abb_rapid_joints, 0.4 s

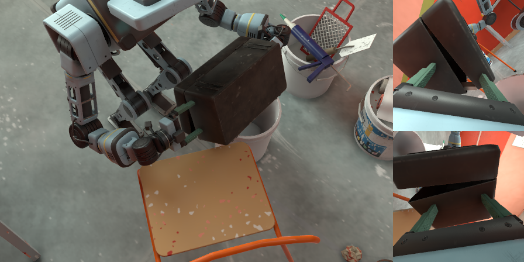R joints 55 22 -5 113 101 -77 8, 502 -108 676, 7 99 -12, -44 13 89, 104. L joints 39 18 23 87 -62 102 -153, 447 297 551, 19 -97 15, -38 -22 -90, 104. Torso joints 132. Camera 1070 -650 1975, -35 34 -87, 71 71 -1
T_ROB_R: MoveAbsJ [55.4,21.8,-5.1,113.4,100.6,-77.5,7.8], vmax, fine, tool0;
T_ROB_R: g_MoveTo 104.4;
T_ROB_L: MoveAbsJ [39.2,18.3,23.5,86.8,-62.4,101.9,-153.4], vmax, fine, tool0;
T_ROB_L: g_MoveTo 103.8;
Set_torso [131.9];

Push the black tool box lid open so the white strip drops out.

T_ROB_R: MoveAbsJ [54.8,20.6,-6.6,114.6,99.0,-76.7,2.7], vmax, fine, tool0;
T_ROB_R: g_MoveTo 104.8;
T_ROB_L: MoveAbsJ [38.1,15.7,23.4,89.9,-62.8,100.7,-156.7], vmax, fine, tool0;
T_ROB_L: g_MoveTo 104.7;
